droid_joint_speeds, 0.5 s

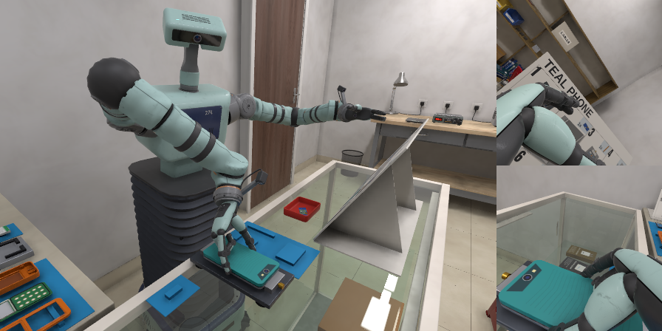R joints 116 52 -122 112 -152 95 -21, 573 -234 36, 57 8 -82, 13 -99 0, 44, tips 13 1 104, 13 79 105, 5 37 53. L joints 23 76 0 112 90 -15 103, 567 298 277, 40 -90 17, -91 -37 16, 81, tips 13 10 103, 18 -89 104, 3 -89 105. Torso joints 195. Base. Camera 889 -544 393, -65 67 -34, 71 70 2

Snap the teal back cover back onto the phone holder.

[-0.01, -0.01, 0.00, -0.01, -0.01, 0.00, 0.01, 0.41, 0.000, -0.034, 0.000, -0.001, 0.034, -0.002, 0.000, 0.000, 0.000, 0.00, 0.00, 0.00, 0.00, 0.00, 0.00, 0.00, 0.00, 0.000, 0.000, 0.000, 0.000, 0.000, 0.000, 0.000, 0.000, 0.000, 0.000, 0.000, 0.000, 0.000]
